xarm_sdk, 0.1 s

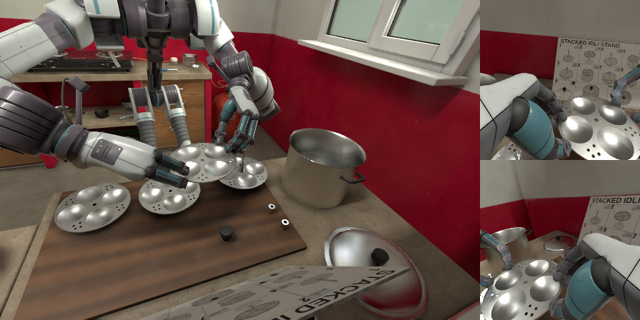R 775 -156 168, -24 63 -74, 88 46 11, 30, tips 21 33 153, 33 83 155, 9 84 155. L 714 11 168, 21 -56 -80, -97 -23 -10, 31, tips 21 -32 154, 33 -83 155, 9 -84 154. Base. Camera 1163 -237 480, -68 45 -58, 50 86 8
right.set_servo_cartesian([775.1, -156.4, 167.8, 171.6, -41.8, 123.2])
right.set_gripper_position(217)
right.move_thumb(20.9, 33.0, 152.8)
right.move_index(33.2, 83.3, 154.7)
right.move_middle(9.2, 84.1, 154.5)
left.set_servo_cartesian([713.6, 10.8, 167.8, -173.0, -36.1, -80.9])
left.set_gripper_position(219)
left.move_thumb(20.8, -32.4, 153.5)
left.move_index(33.3, -83.0, 155.0)
left.move_middle(9.4, -83.7, 154.3)
base.move(0.0, 0.0, 0.0)

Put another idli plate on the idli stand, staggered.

right.set_servo_cartesian([761.6, -87.8, 170.9, 171.2, -42.2, 128.5])
right.set_gripper_position(211)
right.move_thumb(30.8, 34.9, 152.9)
right.move_middle(10.1, 87.5, 156.0)
left.set_servo_cartesian([692.0, 58.8, 169.9, -173.7, -36.4, -76.0])
left.move_thumb(29.0, -33.8, 153.8)
left.move_middle(10.8, -86.5, 155.5)
base.move(-0.1, 0.2, 0.0)
